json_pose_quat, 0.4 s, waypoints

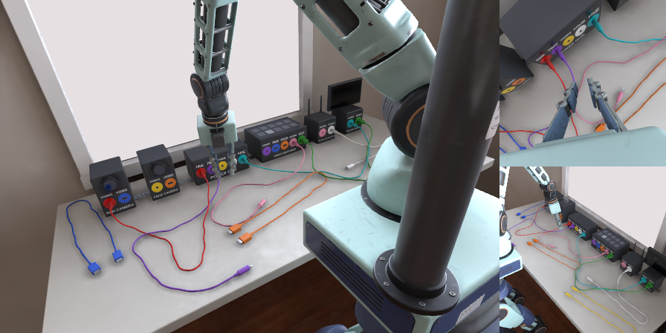R 495 152 878, 25 -9 -97, -37 -93 -1, 26. Base. Camera -208 390 1303, 79 -36 -50, -46 -88 -10
{"arm": {"position": [0.495, 0.152, 0.878], "rotation": [0.020, 0.974, -0.185, 0.130], "gripper": 0.026}, "base": [0.000, 0.000, 0.000]}

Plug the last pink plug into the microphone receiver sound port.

{"arm": {"position": [0.407, 0.094, 0.854], "rotation": [0.057, 0.896, -0.424, 0.120]}}
